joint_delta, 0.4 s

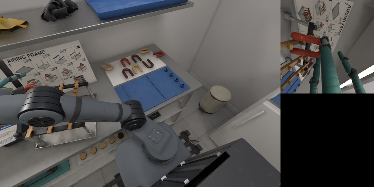R joints -21 -54 45 58 -100 108 -81, 574 416 262, 86 -30 -41, 48 75 45, 73. Torso joints 704. Base. Camera 4 132 668, 51 -29 -81, -50 -87 0

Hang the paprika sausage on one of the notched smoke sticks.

R546445541532521462585496 B500500500
